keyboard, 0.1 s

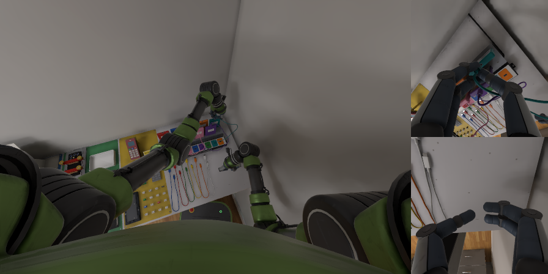R 138 880 254, 0 100 0, 95 0 31, 13, tips 0 -15 129, 12 15 131, -12 15 131. L 60 764 550, -8 98 19, 84 17 -52, 0, tips 0 4 143, 12 -8 147, -12 5 142. Base. Head 3 62. Camera 953, 0 88 47, 100 0 0

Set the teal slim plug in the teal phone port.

L> f3
